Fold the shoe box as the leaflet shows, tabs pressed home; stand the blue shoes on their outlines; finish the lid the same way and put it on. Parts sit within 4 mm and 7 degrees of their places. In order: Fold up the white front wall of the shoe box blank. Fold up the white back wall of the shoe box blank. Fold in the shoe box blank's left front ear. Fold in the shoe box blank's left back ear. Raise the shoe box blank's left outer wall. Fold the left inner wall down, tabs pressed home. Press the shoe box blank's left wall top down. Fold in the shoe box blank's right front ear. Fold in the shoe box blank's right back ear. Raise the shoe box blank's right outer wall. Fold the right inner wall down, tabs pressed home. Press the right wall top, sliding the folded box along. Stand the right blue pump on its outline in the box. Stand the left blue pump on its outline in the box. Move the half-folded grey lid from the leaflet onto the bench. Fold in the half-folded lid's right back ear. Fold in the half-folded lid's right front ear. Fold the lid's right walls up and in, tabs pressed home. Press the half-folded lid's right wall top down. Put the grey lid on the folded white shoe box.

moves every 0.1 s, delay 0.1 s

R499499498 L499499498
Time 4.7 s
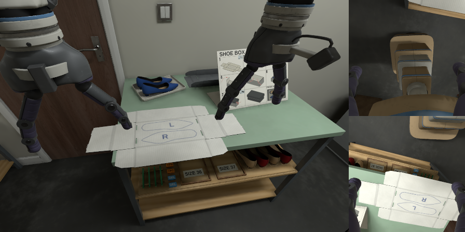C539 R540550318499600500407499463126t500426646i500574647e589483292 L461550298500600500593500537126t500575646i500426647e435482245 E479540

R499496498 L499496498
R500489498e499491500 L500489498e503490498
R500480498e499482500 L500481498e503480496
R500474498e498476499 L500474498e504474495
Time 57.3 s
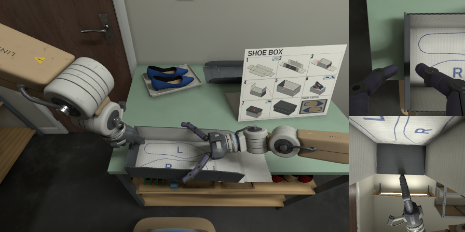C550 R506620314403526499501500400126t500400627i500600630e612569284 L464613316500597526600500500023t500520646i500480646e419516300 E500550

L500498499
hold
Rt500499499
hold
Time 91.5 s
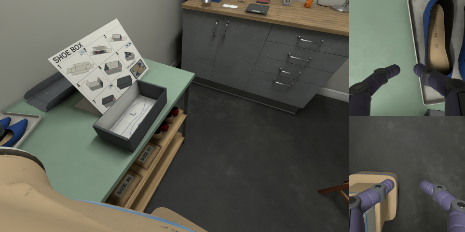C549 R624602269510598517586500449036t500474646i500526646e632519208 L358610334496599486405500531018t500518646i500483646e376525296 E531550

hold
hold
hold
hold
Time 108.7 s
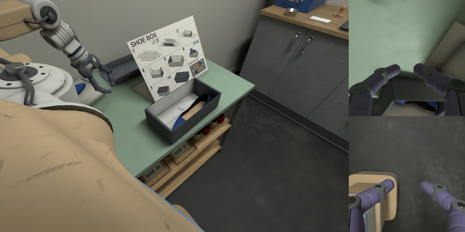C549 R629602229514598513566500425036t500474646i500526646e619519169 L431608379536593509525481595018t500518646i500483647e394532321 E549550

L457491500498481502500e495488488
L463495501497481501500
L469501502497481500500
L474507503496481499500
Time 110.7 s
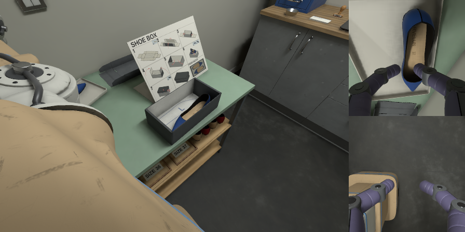C549 R630602229514598513566500425036t500474646i500526646e619519169 L361615382502597523413490548018t500518646i500483647e397534326 E549550

L500499499500500500500
hold
hold
L500514498
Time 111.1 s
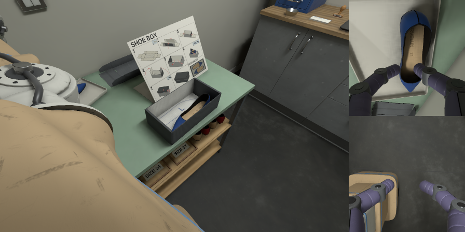C549 R630602229514598513566500425036t500474646i500526646e619519169 L360615382501597523412490547018t500518646i500483647e397535326 E549550

L500529498500501500500
L501531499
L500523499
L500511498
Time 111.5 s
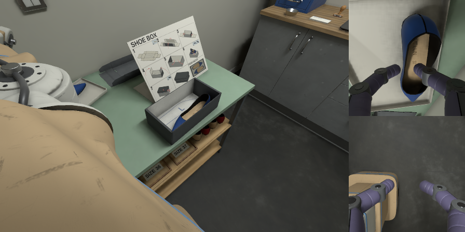C549 R630602229514598513566500425036t500474646i500526646e619519169 L360625382501597523413490548018t500518646i500483647e398540327 E549550

hold
hold
Lt500495500i500505500
L500498499
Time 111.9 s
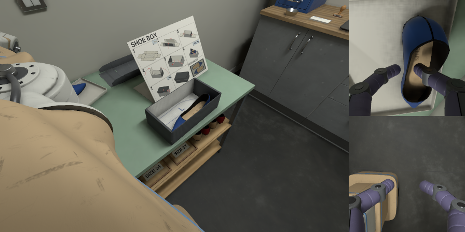C549 R630602229514598513566500425036t500474646i500526646e619519169 L360628382501597523413490548018t500518646i500483647e398542327 E549550

Lt500495500i500505500
Lt500495500i500505500
Lt500495500i500505500
Lt500495500i500505500
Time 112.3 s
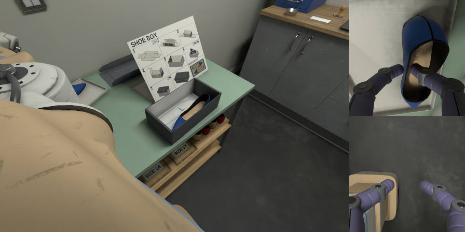C549 R630602229514598513566500425036t500474646i500526646e619519169 L360628382501597523413490548006t500512646i500489647e398542327 E549550

Lt500495500i500506500
Lt500495497i500509496
Lt500486492i500522487
Lt500477486i500533477
Lt500475485i500534476
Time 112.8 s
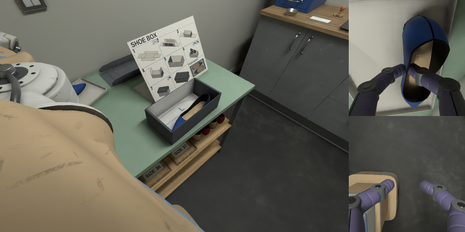C549 R630602229514598513566500425036t500474646i500526646e619519169 L360628382501597523413490548000t500508646i500493647e398542327 E549550

L500495498t500475485i500534477
L500483498
L500469498e500487500
L502458496
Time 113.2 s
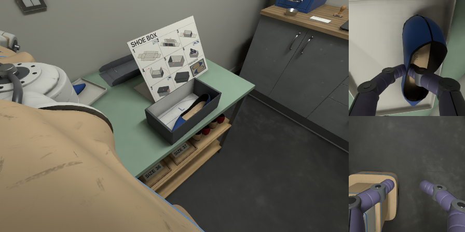C549 R630602229515598513566500425036t500474646i500526646e619519169 L360626382501597523413490548000t500507645i500494646e398540327 E549550

L507452493
L517454489500504498500
L526462487499509496500e490474478
L536475486498512495500e493474480
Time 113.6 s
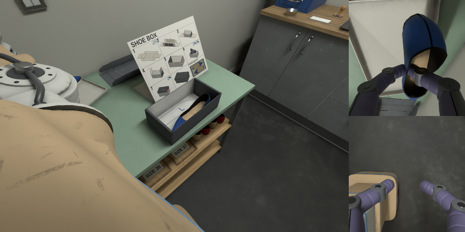C549 R630602229515598513566500425036t500474646i500526646e619519169 L363608379502597522414490549000t500507645i500494646e394530321 E549550

L544486485497514494500e494478479
L549493483497516493500e495485482
L548494483498516492500e496491486
L548495482498516491500
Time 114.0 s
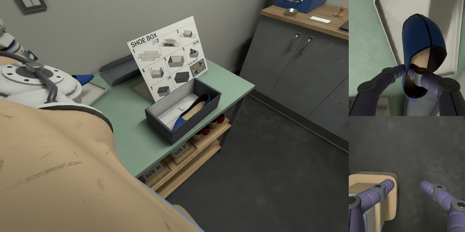C549 R630602229514598513566500425036t500474646i500526646e619519169 L380601374512598517424498565000t500507645i500494646e391521312 E549550

L548495482498516491500e498493490
L548495483499516491500e499494493
L548495483499516491500
L548495484500515491500
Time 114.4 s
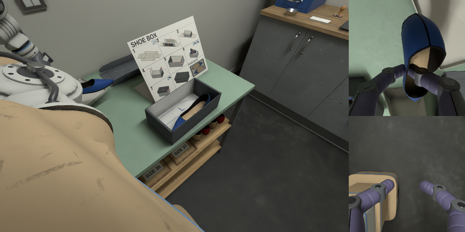C549 R630602229515598513566500425036t500474646i500526646e619519169 L400600367525596510442507581000t500507645i500494646e390518307 E549550

L544495485500514492500
L529496489500509494500
L512497495500504496500
hold
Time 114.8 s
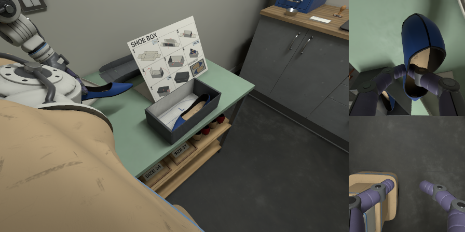C549 R629602229514598513566500425036t500474646i500526646e619519169 L417598362536593504458512590000t500507645i500494646e389519306 E549550

hold
hold
hold
hold
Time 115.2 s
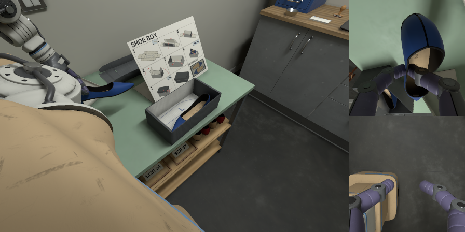C549 R629602229515598513566500425036t500474646i500526646e619519169 L418598362537593504459513590000t500507645i500494646e389519306 E549550

L500498499
hold
hold
L501498499
